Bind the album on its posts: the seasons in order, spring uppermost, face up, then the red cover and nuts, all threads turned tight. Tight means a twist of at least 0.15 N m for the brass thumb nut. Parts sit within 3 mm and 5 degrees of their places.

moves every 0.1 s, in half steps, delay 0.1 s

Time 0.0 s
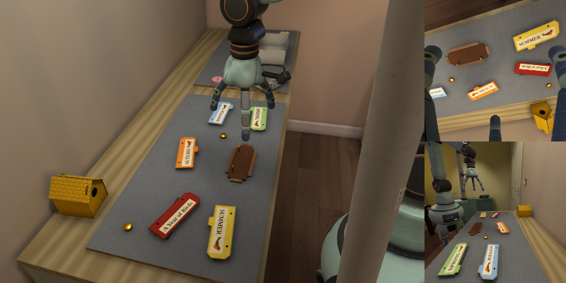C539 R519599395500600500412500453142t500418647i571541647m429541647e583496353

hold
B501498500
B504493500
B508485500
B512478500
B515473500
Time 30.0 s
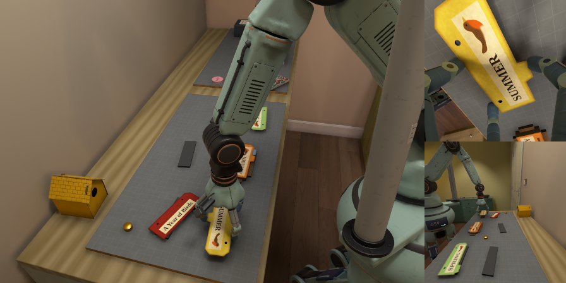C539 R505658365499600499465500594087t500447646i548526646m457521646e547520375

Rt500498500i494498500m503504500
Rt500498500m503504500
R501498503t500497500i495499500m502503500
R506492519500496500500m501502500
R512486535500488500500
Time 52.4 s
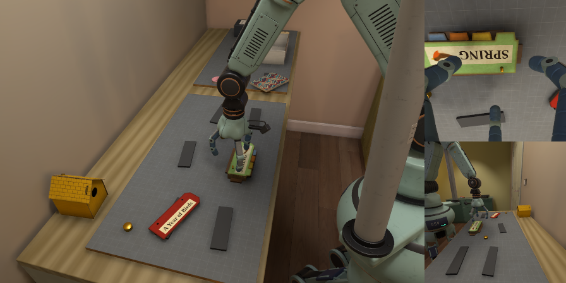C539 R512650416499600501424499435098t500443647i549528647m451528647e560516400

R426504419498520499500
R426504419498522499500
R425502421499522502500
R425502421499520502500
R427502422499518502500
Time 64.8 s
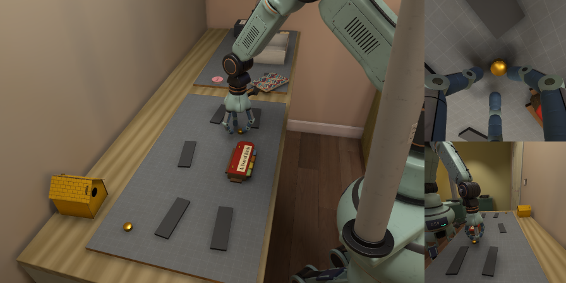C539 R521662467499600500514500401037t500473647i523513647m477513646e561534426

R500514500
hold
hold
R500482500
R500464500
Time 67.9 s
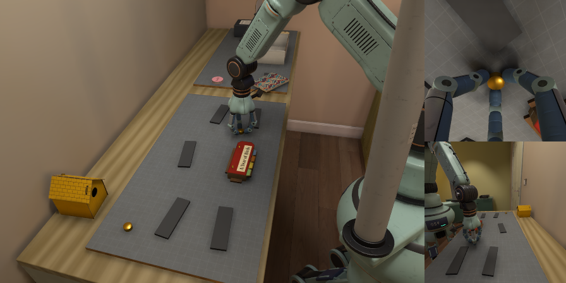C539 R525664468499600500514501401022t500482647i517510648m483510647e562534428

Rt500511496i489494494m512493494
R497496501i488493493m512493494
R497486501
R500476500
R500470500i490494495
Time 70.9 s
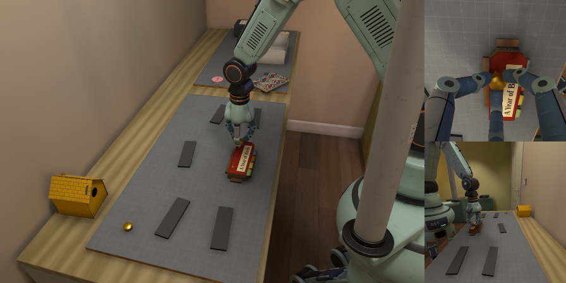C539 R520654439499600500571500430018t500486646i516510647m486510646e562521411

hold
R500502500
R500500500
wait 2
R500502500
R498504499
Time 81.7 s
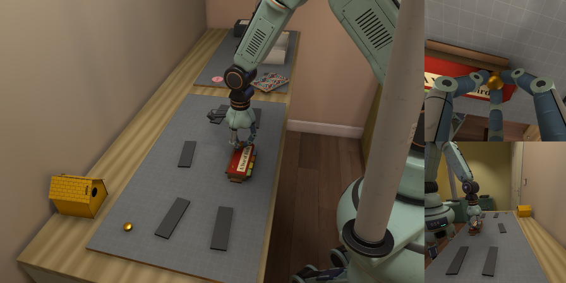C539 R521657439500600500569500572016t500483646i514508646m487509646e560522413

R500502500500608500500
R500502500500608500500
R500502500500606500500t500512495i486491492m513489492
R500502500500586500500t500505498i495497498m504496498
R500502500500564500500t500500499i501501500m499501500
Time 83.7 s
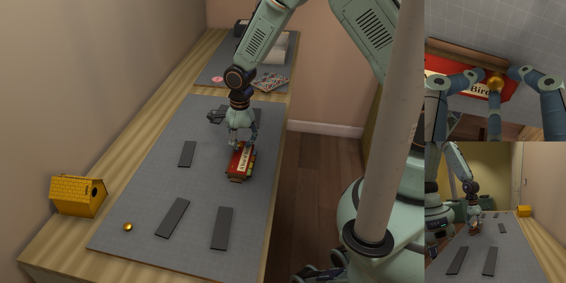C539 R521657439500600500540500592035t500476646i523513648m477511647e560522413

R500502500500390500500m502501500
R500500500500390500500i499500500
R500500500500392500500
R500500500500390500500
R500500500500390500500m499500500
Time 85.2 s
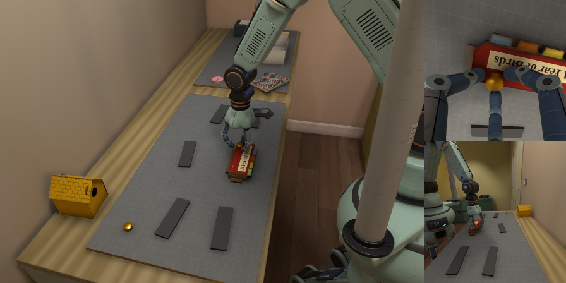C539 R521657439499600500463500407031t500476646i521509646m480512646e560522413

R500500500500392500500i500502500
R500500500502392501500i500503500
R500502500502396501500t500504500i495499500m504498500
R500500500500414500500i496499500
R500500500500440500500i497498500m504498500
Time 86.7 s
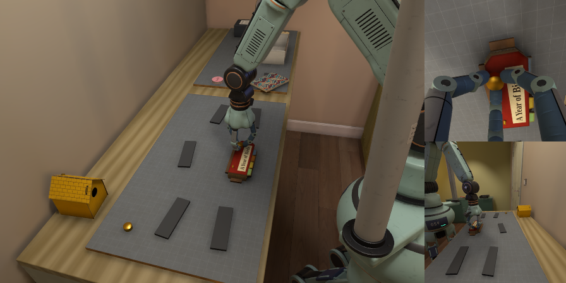C539 R521657439499600500537500407017t500483646i515507646m487509646e560523413

R500502500500606500500m517487489
R500502500500606500500
R500502500500610500500
R500502500500608500500
R500502500498610499500
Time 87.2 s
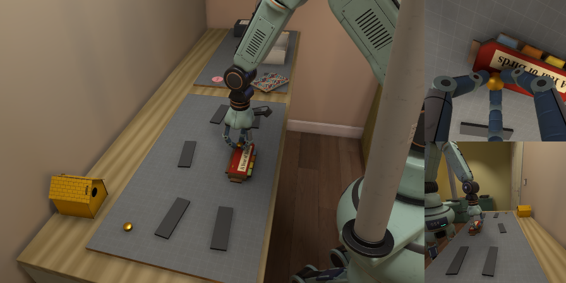C539 R521658439499600501440500420017t500483646i515507646m487509646e560523413

R500502500497610501500
R500502500500608500500
R500502500500606500500i480493489m518487488
R501502498500608500500
R501502498500608500500i479494489m516484488
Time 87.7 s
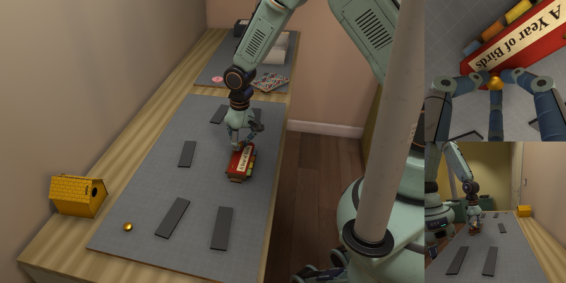C539 R521658439499600500400499509017t500483645i515507646m488511646e560523413

R501502498500608500500m514480488
R501502498499610502500i479495489m511477488
R502502501497612501500
R502502501498608499500i482493490m511476488
R503502499500610500500
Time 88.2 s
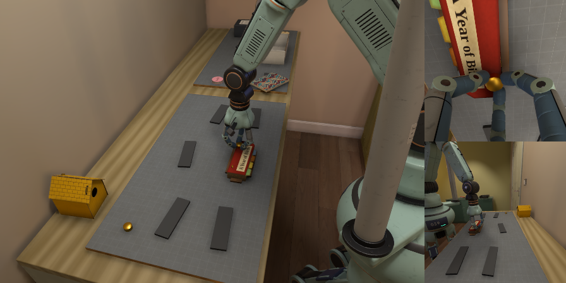C539 R520658439499600500455500589017t500482646i512509645m489513645e560523413

R504502497500610500500
R504502497500610500500i484493491m511476488
R503502499500608500500
R504502497500608500500
R502502496500610500500
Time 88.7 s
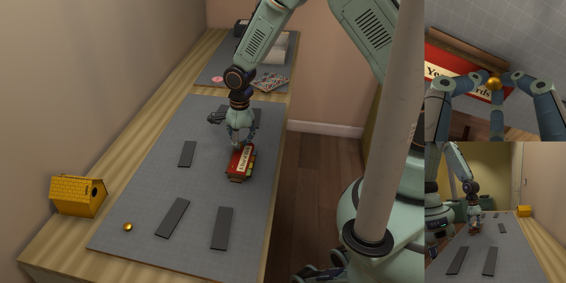C539 R521658440499600500553500585017t500482646i511510645m487509646e560523413

R500502496500608500500i487490491
R499502497500610500500
R499502497500610500500
R499502497500606500500t500512494i490493494m512487491
R499502497500586500500t500504498i497498498m503494498
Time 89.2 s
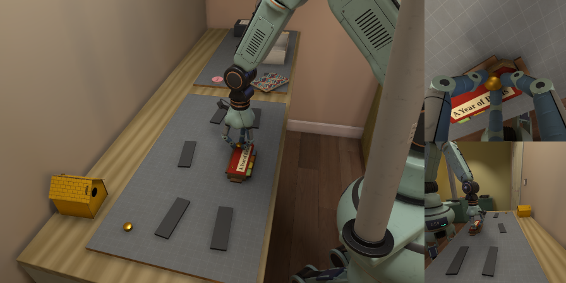C539 R521658439499600500600501499017t500481646i511509645m487509645e560523413

R498502499500562500500t500499500i501501500m499500500
R498502499500532500500t500497500i502503500m497501500
Rt500497500i503503500m496501500
R498502499500502500500
Rt500499500m496500501
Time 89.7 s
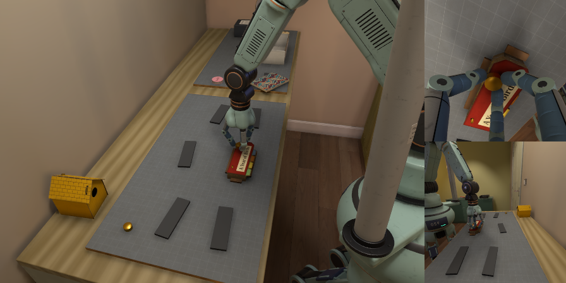C539 R521658439499600500592501462023t500477646i514510645m486512645e560523413

Rt500501500i502502501m496499501
R500502500500492500500t500501500i502502501
R500500500500454500500m496500501
R498500499502414501500i502502501
R498500499502396501500
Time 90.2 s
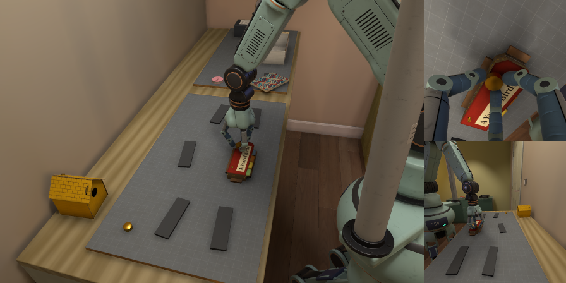C539 R521658439499600500599501484026t500478646i515512645m482511645e560523413

R500500500501392498500
R499500502500392500500m499501501
R497500501500392500500m500501501
R500500500500392500500i500499500
R500502500500392500500
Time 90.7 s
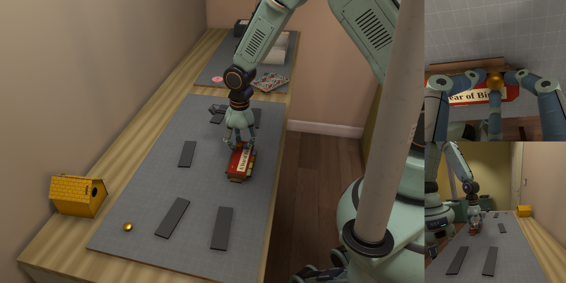C539 R520657439500600500565500576027t500478646i516513646m481511646e560523413

R500502500500392500500m501501500
R500500500500392500500m501502500
R500500500500392500500i499500500m501502500
R500502500500392500500m501501500
R500502500500392500500m501500500
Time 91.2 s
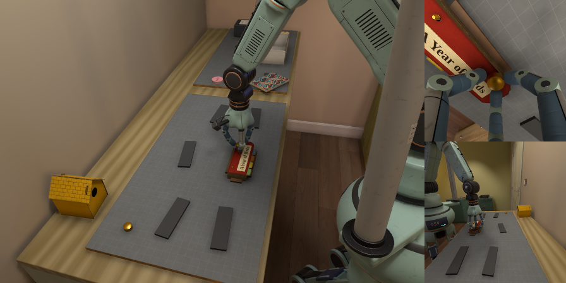C539 R520657439500600500470500595026t500478646i516512646m482512646e560523413

R500500500500392500500
R500500500500392500500
R500502500500392500500
R500502500500390500500
R500500500500392500500
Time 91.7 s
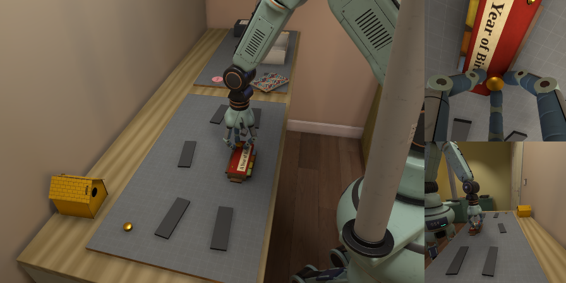C539 R520657439500600500403500524025t500478646i515512646m483511646e560523413

R500500500500392500500t500499500
R499500502500390500500
R500500500502392501500m500499500
R500502500502390501500i501500500m499500500
R500500500500390500500i502500500m498500500
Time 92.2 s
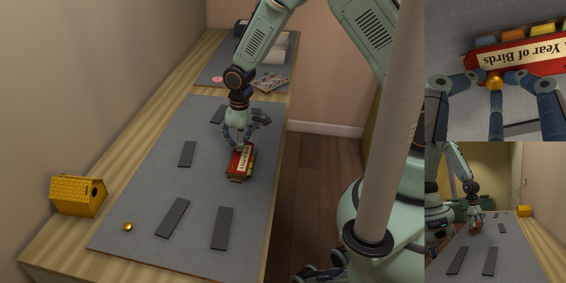C539 R520657439499600501428500431026t500477646i515512646m483512646e560523412

R500500500500390500500
R500500500500390500500i502500500
R500500500500392500500i503500500m499500500
R500502500500392500500m499500500
R500500500502396501500t500504501i499497501m503497501
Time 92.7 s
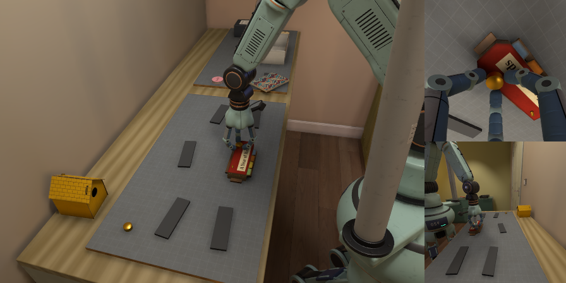C539 R520657439499600500523500403028t500477646i518512646m481512646e560523413

R500500500502416501500
R500500500500440500500
R500502500500466500500t500505500i496497500m505498500
Rt500506500i500499500m507499500
Rt500501500m506498500
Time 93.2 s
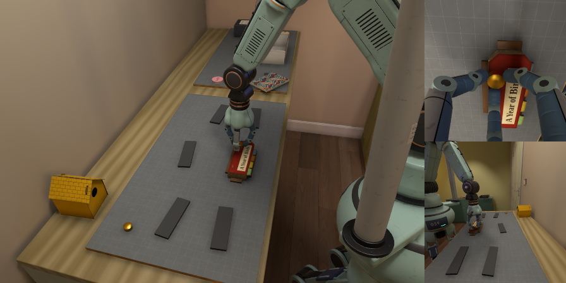C539 R520657439499600500573501431021t500482647i517511647m484508647e560522412

Rt500503499i498498499m502500499
Rt500509496i490493495m508495495
R502504501500526500500t500515492i482489490m515491490
R500504500500568500500t500519490i478486487m520488487
R500504500498598499500
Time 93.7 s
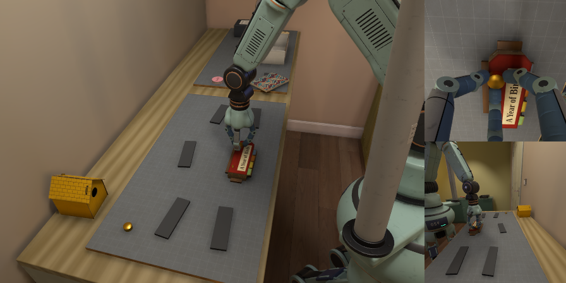C539 R520657439499600500562501422017t500483647i516510646m487508646e560523413

R500502500498608499500i480488488
R502502501500608500500i479489488m517487488
R507504499498610499500t500518491i474491488m512487491
R505504498498610499500i474493488m513488490
R505504498498610499500
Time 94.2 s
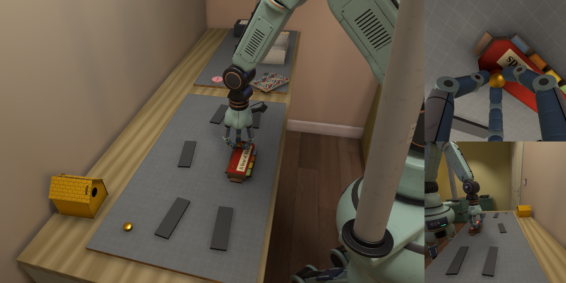C539 R520657439499600500468500405017t500484647i518509646m488507646e560523413

R504504497498610499500m517489489
R502504496498612499500
R502504496498610499500
R500504496500610500500
R500504496500610500500i479488488
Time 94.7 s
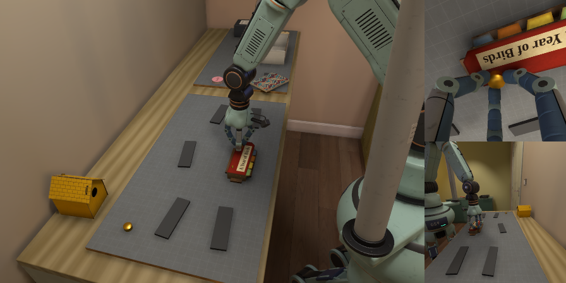C539 R520657440500600501403500477017t500484647i516510646m487506646e560523413

R498504495497612501500
R498504495497610501500
R498504495499610502500
R497504496499608502500
R497504496499608502500
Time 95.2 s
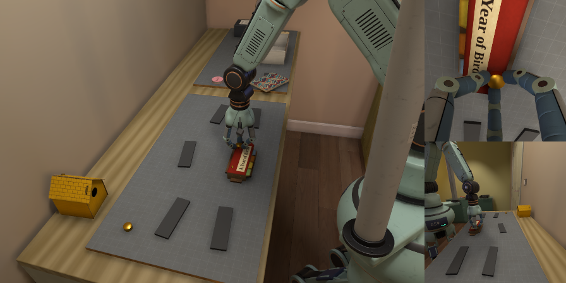C539 R521657439500600501430499571017t500485646i515511646m486506646e560523413

R495504497500612500500
R494504499500612500500t501516492i479487487m519489488
R496504500499612502500
R496504500501608503500
R495504502502608501500
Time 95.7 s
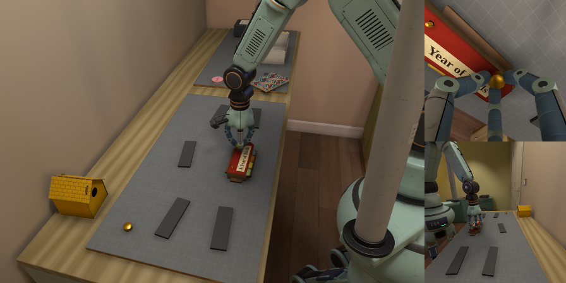C539 R521657439500600500524500597017t500485646i516510647m487507646e560523413

R495504502500610500500
R496504503500610500500t501516492i473493486m516488490
R498506504500612500500t501516492i470497486m513486491
R498506504500610500500t501516492i467502485m510485492
R500504504500614500500t501515492i466506485m510484491
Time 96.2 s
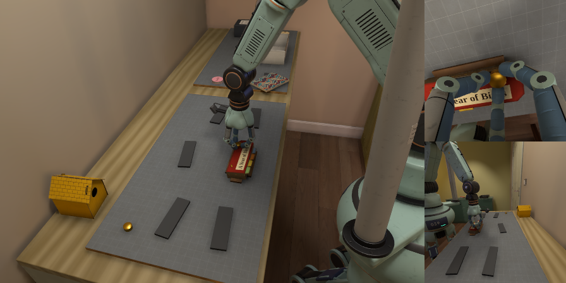C539 R520658438499600500595501532017t500486646i522498646m490510645e560523413

R502502505500600500500t501506497i484502494m509491495
R504504502500576500500t500498500i505501501m504500499
R503504499500548500500t500496500i507501501m503502499
R502502501500524500500t500495500i508504501m500502499
Rt500493500i507508502m495503500
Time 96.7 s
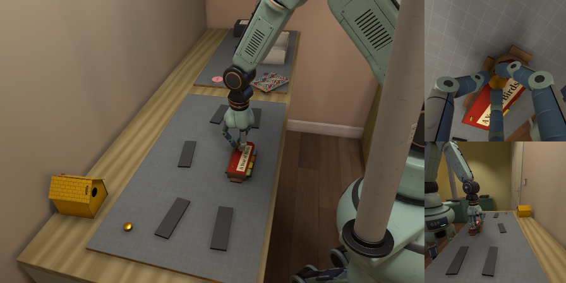C539 R520658439499600500593501463021t500483646i522497645m488510645e560523413

Rt500493500i507509502m493503501
Ri503514502m492502501
R502502501500476500500t500498500i502513502m495500501
R502502501500432500500i501512502m496500501
R502502501500402500500i500511502m497500501
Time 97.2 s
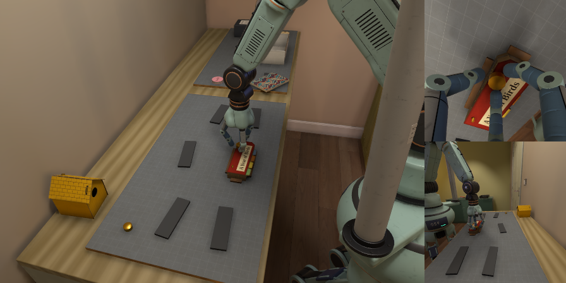C539 R520657439499600500597501475033t500476646i524510646m480512646e560523413

R502502501502392501500i500510501
R502502501502394501500i501506501m498501501
R502502501500392500500i501504501
R501502503500392500500i500502501
R499502502500392500500i500500501m500502501
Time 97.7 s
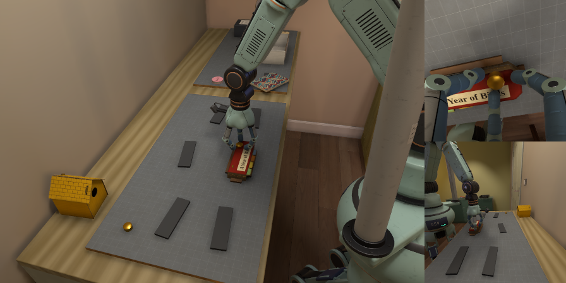C539 R521657439499600500580500559037t500476646i521521646m478511646e560522413

R499502502500390500500i500493500
R500502500500392500500i499491500
R499502502500392500500m501504501
R499502502500390500500m501504501
R500502500500392500500i499498499
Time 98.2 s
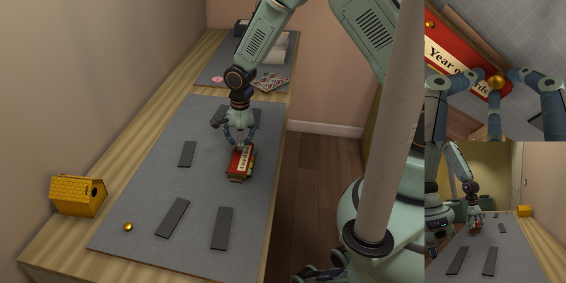C539 R521657439500600500482500598033t500476646i521513647m479511646e560523413

R500502500500394500500
R500502500500392500500
R499502502499392502500
R497502501499390502500
R498502499500390500500
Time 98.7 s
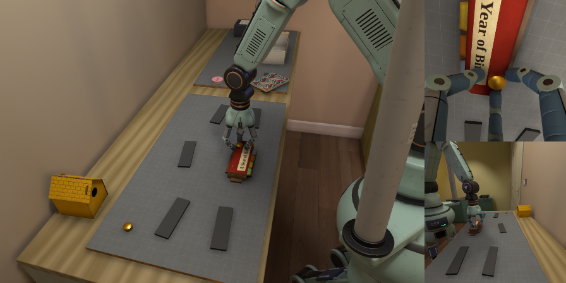C539 R521657439499600500412499548032t500476646i520512646m480512646e560522413

R498502499500392500500
R500502500500392500500
R500500500500392500500m499500500
R500500500500394500500t500500501i501500501m500498500
R499500502502394501500
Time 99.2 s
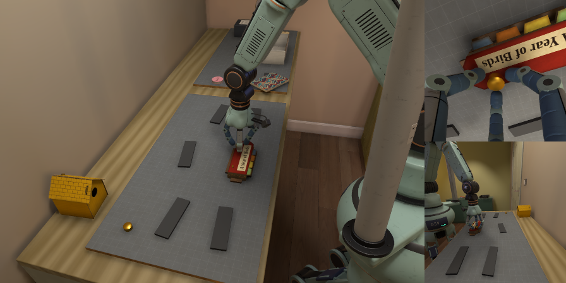C539 R521657439499600500419500442032t500476646i520512646m479514647e560523413

R500502500502392501500m500499499
R500502500500406500500t500505500i496497500m505496499
R500502500500426500500
R500502500500454500500t500505500i496497500
R500502500500480500500t500505500i496497500m504498500
